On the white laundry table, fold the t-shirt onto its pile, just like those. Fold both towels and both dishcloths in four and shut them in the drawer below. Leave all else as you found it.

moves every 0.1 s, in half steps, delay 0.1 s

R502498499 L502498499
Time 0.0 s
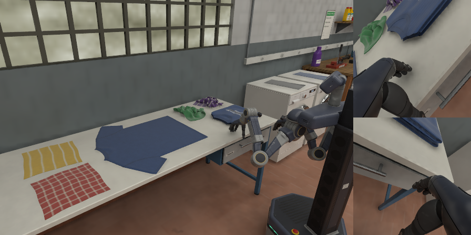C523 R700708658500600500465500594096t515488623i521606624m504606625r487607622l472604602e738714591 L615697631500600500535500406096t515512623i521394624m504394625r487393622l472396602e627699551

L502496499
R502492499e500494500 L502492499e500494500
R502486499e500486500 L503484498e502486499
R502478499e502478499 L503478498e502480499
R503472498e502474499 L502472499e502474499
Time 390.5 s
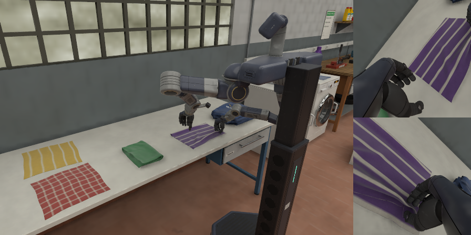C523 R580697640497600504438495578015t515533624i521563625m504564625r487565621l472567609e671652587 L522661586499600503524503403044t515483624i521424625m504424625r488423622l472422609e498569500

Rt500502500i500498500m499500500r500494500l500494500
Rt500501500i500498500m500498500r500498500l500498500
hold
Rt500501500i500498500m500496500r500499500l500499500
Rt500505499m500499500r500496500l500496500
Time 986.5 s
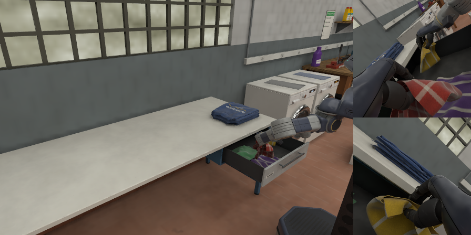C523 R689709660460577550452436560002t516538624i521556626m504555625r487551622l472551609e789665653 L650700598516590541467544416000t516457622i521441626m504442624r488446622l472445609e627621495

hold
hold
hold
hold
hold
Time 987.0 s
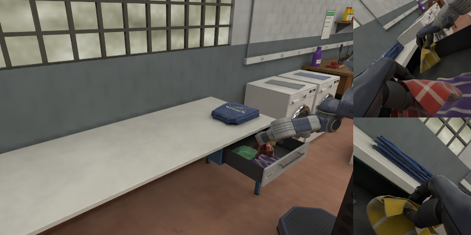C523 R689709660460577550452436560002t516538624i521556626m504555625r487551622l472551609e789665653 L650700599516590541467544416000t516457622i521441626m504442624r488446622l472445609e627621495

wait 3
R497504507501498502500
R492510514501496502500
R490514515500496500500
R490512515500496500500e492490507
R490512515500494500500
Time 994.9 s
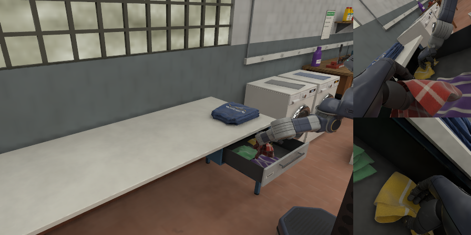C523 R679739671479594526441467573032t515523625i521570625m504571626r487571622l473573609e775666654 L650700599516590541467544416000t516457622i521441626m504442624r488446622l472445609e627621495

R511498487493500497500e502494503
R511498487493500497500t500497500i500502500m500502500r500502500l500502500
R511498487494500494500
R512496486494500494500i500501500m500502500r500502500l500502500
R514492484494500494500l500501500
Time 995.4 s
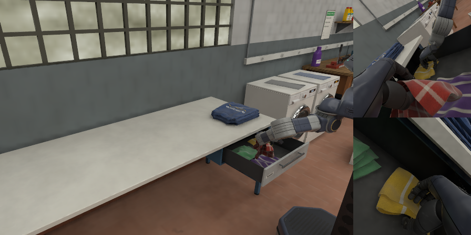C523 R682739667484596521440474575038t514520625i521574625m504573626r487574622l473576609e776664655 L650700599516590541467544416000t516457622i521441626m504442624r488446622l472445609e627621495

R514488484492500495500t501498500i500502500l500502500
R515488482492500495500r500501500
R515488482494500494500t500498500m500501500r500501500
R516486483494500494500t500499500r500501500
R516486483494500494500t500499500i500501500m500502500r500502500l500501500e503484510
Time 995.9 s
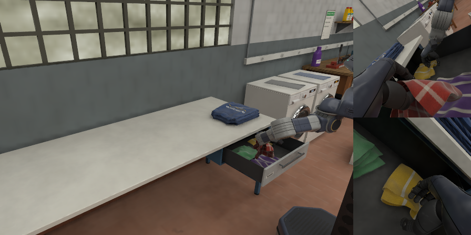C523 R686737662489598515438482577042t515518624i521576625m504575626r487576622l473578609e778661656 L650700599516590541467544416000t516457622i521441626m504442624r488446622l472445609e627621495

R516488481494500494500t500499500e502484508
R515488482492500495500t500498500i500502500m500502500r500502500l500502500e504488507
R516488483493500497500e506488506
R516486483495500496500r500501500e506488506
R515474486495500496500t500499500
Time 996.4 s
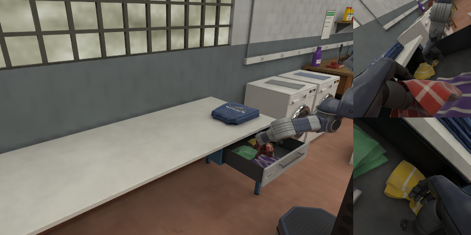C523 R690733657493599509438489578046t515516625i521577625m504578626r487578622l473580609e780658658 L650700599516590541467544416000t516457622i521441626m504442624r488446622l472445609e627621495

R514464489t500499500i500501500m500501500r500501500l500501500
R516460488t500499500
R516460488t500498500i500502500m500502500r500502500l500502500
R515460491r500501500e508476509
R515460491499500498500r500501500
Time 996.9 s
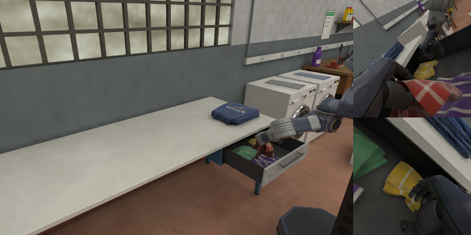C523 R694724654495600507438492578049t515515625i521579625m504579626r487579622l473581609e784654660 L650700599516590541467544416000t516457622i521441626m504442624r488446622l472445609e627621495

R517460490r500501500
R515464491
R510478494
hold
hold
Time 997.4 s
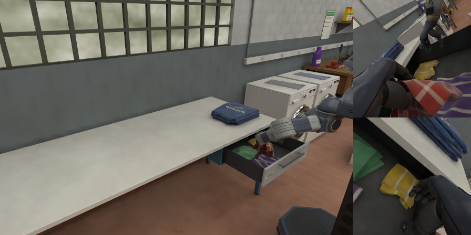C523 R698715651496600506438492578051t515514624i521580625m504580626r487581622l473582609e786649661 L650700599516590541467544416000t516457622i521441626m504442624r488446622l472445609e627621495

hold
hold
R511476507499490498500 L517496513502508499500
R522454517499478498500e544442511 L534496526502516496500
R527446521497474499500e554428507 L539494530503520493500
R528448518497474499500e552428501 L538494531504520495500
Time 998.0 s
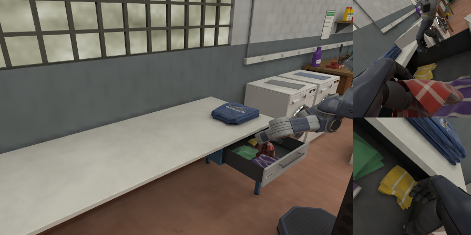C523 R700710653496600506431493572051t515514625i521580625m504580626r487581622l473582609e791643663 L653700601520589541463545419000t516457622i521441626m504442624r488446622l472445609e625621499

R526448519499474498500e547426497 L539494530504520495500
R526446519499476498500e544420495 L538494528504520495500
R526446519497476499500e541416487 L538494528504520495500
R525448518497474499500e538414482 L539494530503518493500
R526448519499474498500e530420477 L538496531501518495500
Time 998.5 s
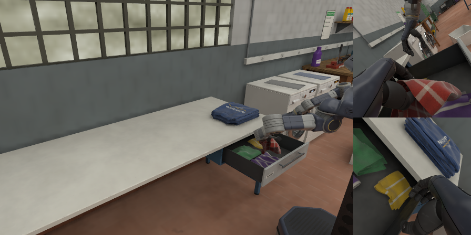C523 R707696659497600503416496554051t515514625i521580625m504580626r487581622l473582609e804621661 L664698610533586538451550429000t517457622i521441626m504442624r488446622l472445609e621623512

R526452519499476498500e534444475 L537496529504520495500
R523466519499480498500e537486480 L538500528503516493500
R520482518499482498500e529512487 L539504530501512495500
R519490516499484498500 L539504530501512495500
R520490518500484500500 L539506530501512495500
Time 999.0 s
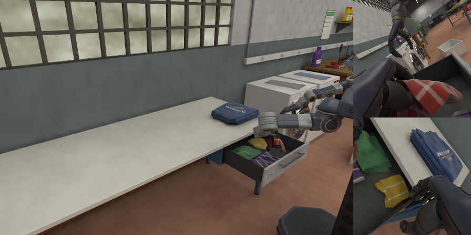C523 R713685664498600501406497535051t515514625i521580625m504580626r487581622l473582609e814611655 L675698618543584534443554438000t517457622i521441626m504442624r488446622l472445609e620627526

R521490515499484498500 L538506528501510495500
R521490515499486498500 L538506528502510492500
R519490516499484498500 L537506529502512492500
R520490518501484497500 L538506528501512495500
R520490518501484497500 L538506528501510495500
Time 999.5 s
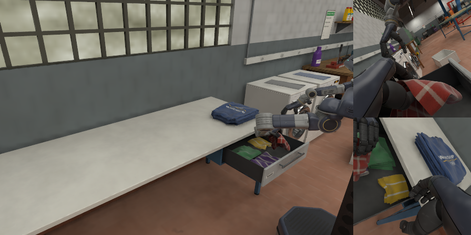C523 R718683669499600500402499521051t515514625i521580625m504580626r487581622l473582609e820613652 L686700627552580529440559446000t517457622i521441626m504442624r488446622l472445609e622633540

R518492515499486498500 L538506528501510495500
R511494507500492500500 L531510523502506496500
L522516517502502496500
R501498497 L520518514502500496500
L520518514503500498500
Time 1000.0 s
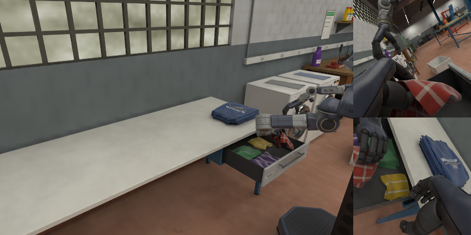C523 R722681673500600500401500511051t515514625i521580625m504580626r487581622l473582609e822618651 L695703634558577526439562451000t517457622i521441626m504442624r488446622l472445609e626639550

L520518514
L519516512502500499500
L511508507
hold
hold
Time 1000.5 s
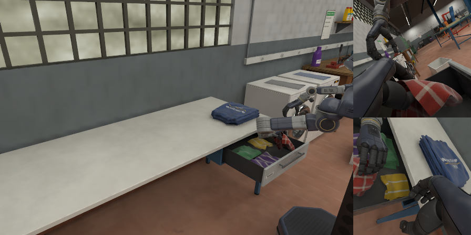C523 R722681673500600500401500511051t515514625i521580625m504580626r487581622l473582609e822617651 L700708638559576527440564452000t517457622i521441626m504442624r488446622l472445609e629645554

hold
L499500498
hold
hold
hold
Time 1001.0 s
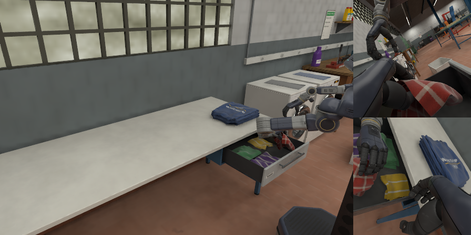C523 R722681673500600500401500511051t515514625i521580625m504580626r487581622l473582609e822617651 L700708638559576527440564452000t517457622i521441626m504442624r488446622l472445609e629645554

hold
hold
hold
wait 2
L498504508503498498500
L497510518506496499500
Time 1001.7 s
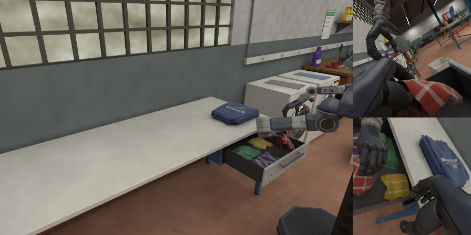C523 R722681673500600500401500511051t515514625i521580625m504580626r487581622l473582609e822617651 L700708638559576527440564452000t517457622i521441626m504442624r488446622l472445609e629645554

L497512523508496498500
L498512524508496498500
L497512523506496499500
L497512523506496499500
L497512523508496498500
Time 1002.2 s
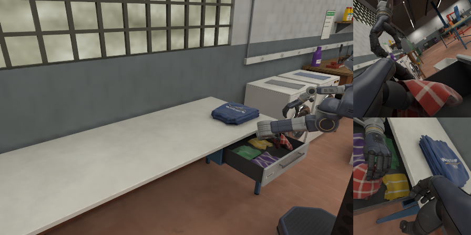C523 R722681673500600500401500511051t515514625i521580625m504580626r487581622l473582609e822617651 L699711645559573534443568454000t517457622i521441626m504442624r488446622l472445609e632651556

L496512521508496498500
L498510508
L499510494
L499510487502500499500
L498510485
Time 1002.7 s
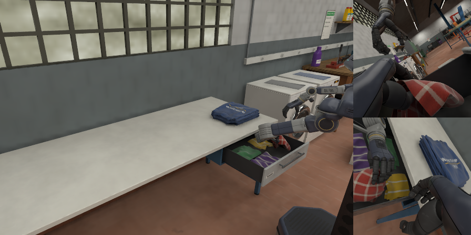C523 R722681673500600500401500511051t515514625i521580625m504580626r487581622l473582609e822617651 L699714649560570539445571456000t517457622i521441626m504442624r488446622l472445609e636656558

L496510486
L499508487
L500508484
L497506480499500498500
L496506482499502498500
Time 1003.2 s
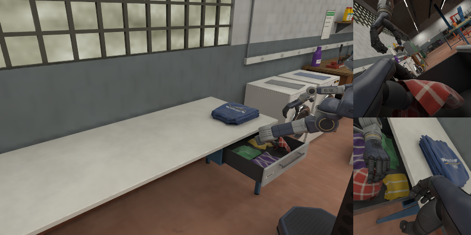C523 R722681673500600500401500511051t515514625i521580625m504580626r487581622l473582609e822617651 L698717645560570539445572456000t517457622i521441626m504442624r488446622l472445609e635659555

L496506482
L496506482498502501500
L497506480497502499500
L496506482497502499500
L496508482
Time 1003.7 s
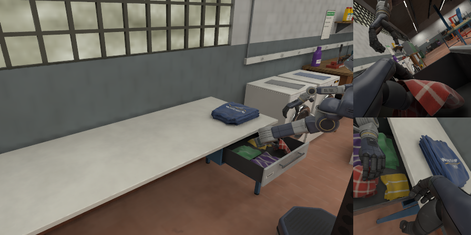C523 R722681673500600500401500511051t515514625i521580625m504580626r487581622l473582609e822617651 L697719640561570537445571456000t517457622i521441626m504442624r488446622l472445609e634659552

L496508482498502501500
L496508482497502502500
L495506484496502500500
L495506484496504500500
L495508484497504502500
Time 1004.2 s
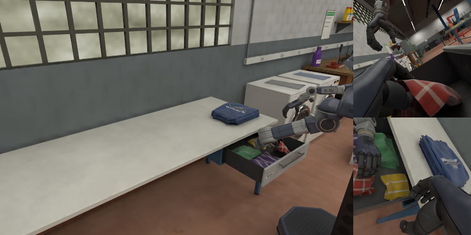C523 R722681673500600500401500511051t515514625i521580625m504580626r487581622l473582609e822617651 L696722636562571534444570455000t517457622i521441626m504442624r488446622l472445609e633659550

L495508484497502502500
L495506484496502500500
L496506486496502500500
L498504489
hold
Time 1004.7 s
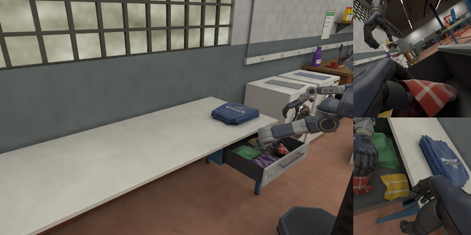C523 R722681673500600500401500511051t515514625i521580625m504580626r487581622l473582609e822617651 L695724632562573530443567453000t517457622i521441626m504442624r488446622l472445609e632658550

hold
hold
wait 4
L498506497498500504500
L495512496494500509500
L497514495492500510500
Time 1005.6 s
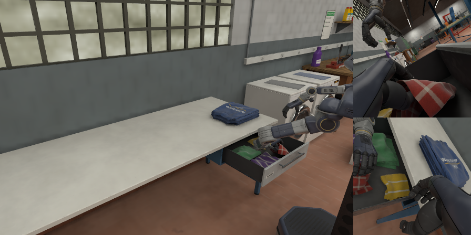C523 R722681673500600500401500511051t515514625i521580625m504580626r487581622l473582609e822617651 L694726631560575528441565452000t517457622i521441626m504442624r488446622l472445609e632657549

L497514495492500510500
L497514495493500511500
L495514496495500510500
L500514500494500509500
L505514504494500509500
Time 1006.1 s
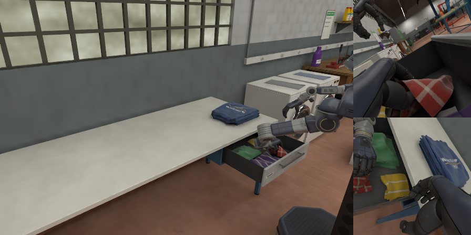C523 R722681673500600500401500511051t515514625i521580625m504580626r487581622l473582609e822617651 L693730630553582523435556448000t517457622i521441626m504442624r488446622l472445609e632654552

L506514506494500509500
L506514506494500509500
L506514506494500509500m500504499
L506512506495500508500
L510510508496500505500i500512496
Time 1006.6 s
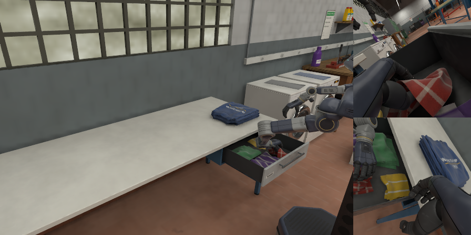C523 R722681673500600500401500511051t515514625i521580625m504580626r487581622l473582609e822617651 L694735632546587517431547445000t517457622i521441626m504442625r488446622l472445609e633652557

L511510510498500504500
L512508509498500504500i499513496r500501500
L511506507
L511506507499500503500t500487495m500504498l500501500
L511508510498500504500r500502499
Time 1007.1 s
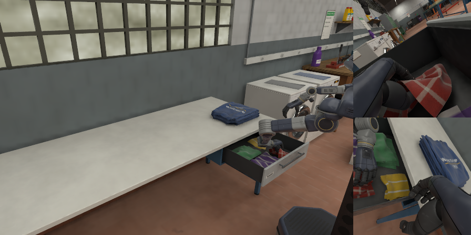C523 R722681673500600500401500511051t515514625i521580625m504580626r487581622l473582609e822617651 L697737635543589515430543444000t517457622i521442626m504442625r488446622l472445609e636652561

L512508509
L511506507498500501500
L508504505m500504498r500501500
hold
hold
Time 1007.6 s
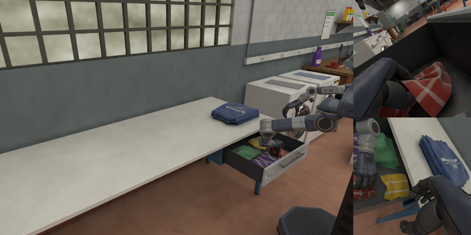C523 R722681673500600500401500511051t515514625i521580625m504580626r487581622l473582609e822617651 L700739637542590513429541443000t517457622i521442626m504443624r488448622l472446609e638653565

hold
L505500501t501482492i499515494m501505498
L509502504t502474487i499520492m501508497
L511502507t503473486i499521491
L510502508
Lt502481491i502517493m500506497r500499500l500499500
